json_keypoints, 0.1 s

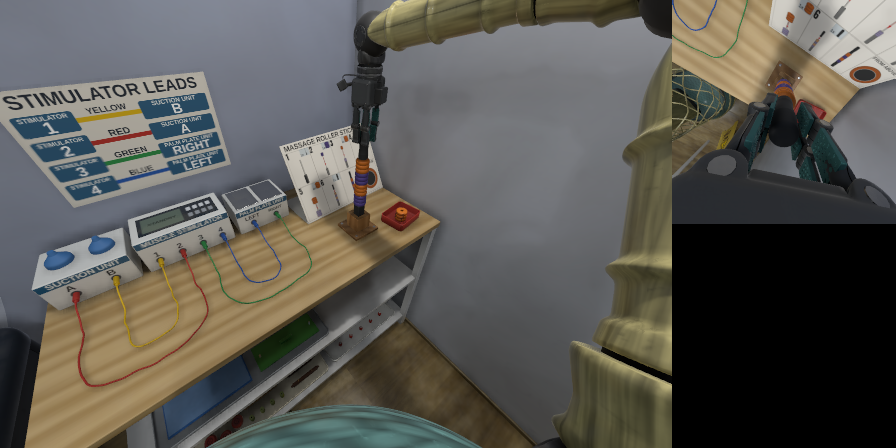R 822 -200 352, 1 0 -100, 70 -71 0, 29. Head -9 40. Camera 134 -13 615, 76 -11 -65, -15 -99 0
{"arm": {"points": [821.1, -200.5, 472.1, 804.7, -182.7, 352.1, 838.7, -217.3, 352.2]}, "head": [-0.149, 0.701]}

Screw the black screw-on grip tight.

{"arm": {"points": [821.3, -200.3, 472.8, 808.1, -185.9, 352.8, 835.5, -213.5, 352.8]}, "head": [-0.150, 0.700]}
